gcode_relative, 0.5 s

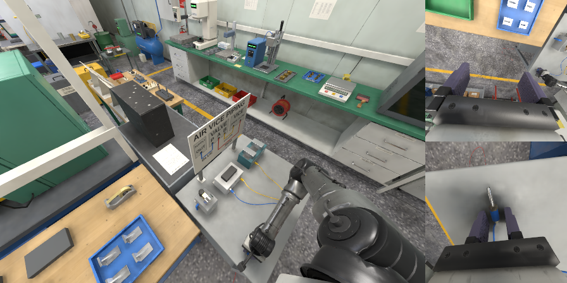R 106 -203 865, -2 16 -99, 100 9 0, 32. L 404 331 1397, 0 0 -100, 0 -100 0, 94. Base. Camera 213 -56 1717, 44 -47 -77, -73 -69 0

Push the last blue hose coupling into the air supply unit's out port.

T1 G91 G1 X0.0 Y0.0 Z0.0 A0.0 B0.0 C0.0 S0.2
